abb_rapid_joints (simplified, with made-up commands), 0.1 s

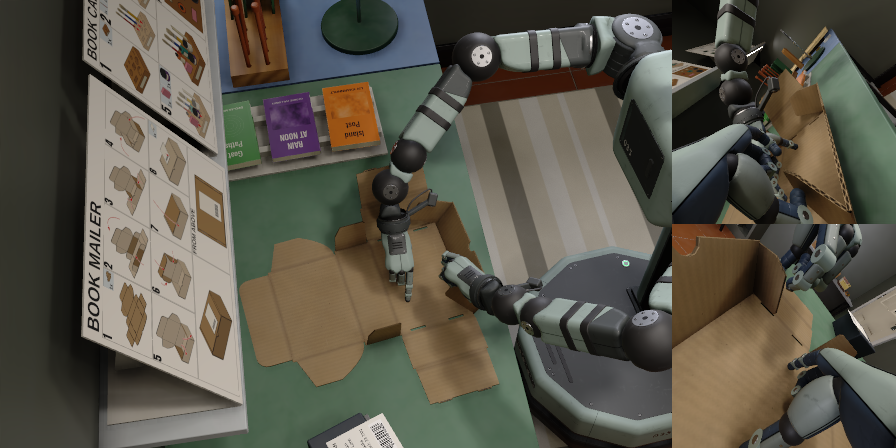R joints 99 10 47 65 13 -34 -93, 569 -6 9, 0 0 -100, 12 99 0, 65, tips 14 -13 102, 13 92 102, 5 37 63, -9 33 55. L joints 110 43 41 112 -5 -2 -90, 483 62 66, 15 -32 -94, -40 85 -35, 29, tips 13 -11 91, 13 -68 91, 6 -37 63, -8 -34 55. Torso joints 634. Base. Camera 803 930 1653, -6 -55 -83, -97 21 -7
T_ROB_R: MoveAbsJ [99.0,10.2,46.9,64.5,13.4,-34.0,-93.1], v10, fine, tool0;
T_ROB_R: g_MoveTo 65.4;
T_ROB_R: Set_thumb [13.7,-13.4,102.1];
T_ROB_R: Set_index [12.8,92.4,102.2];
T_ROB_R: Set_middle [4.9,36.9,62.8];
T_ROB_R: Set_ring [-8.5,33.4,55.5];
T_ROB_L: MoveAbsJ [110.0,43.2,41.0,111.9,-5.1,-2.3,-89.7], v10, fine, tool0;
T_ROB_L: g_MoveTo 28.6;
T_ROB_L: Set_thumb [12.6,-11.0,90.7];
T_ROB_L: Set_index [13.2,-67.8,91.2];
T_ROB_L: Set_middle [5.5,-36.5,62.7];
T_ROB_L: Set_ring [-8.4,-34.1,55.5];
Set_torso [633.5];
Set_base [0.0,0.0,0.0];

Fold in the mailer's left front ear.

T_ROB_R: MoveAbsJ [97.4,9.2,46.1,62.8,13.6,-34.1,-93.4], v100, fine, tool0;
T_ROB_R: g_MoveTo 50.4;
T_ROB_R: Set_thumb [9.7,-2.4,105.1];
T_ROB_R: Set_index [11.9,86.4,104.2];
T_ROB_R: Set_ring [-8.7,33.2,56.2];
T_ROB_L: MoveAbsJ [111.2,36.4,41.2,110.7,-0.7,-5.0,-88.1], v300, fine, tool0;
T_ROB_L: g_MoveTo 27.8;
T_ROB_L: Set_thumb [12.6,-12.0,90.7];
T_ROB_L: Set_ring [-8.4,-34.2,55.5];
Set_torso [632.5];
Set_base [0.0,-0.1,0.0];
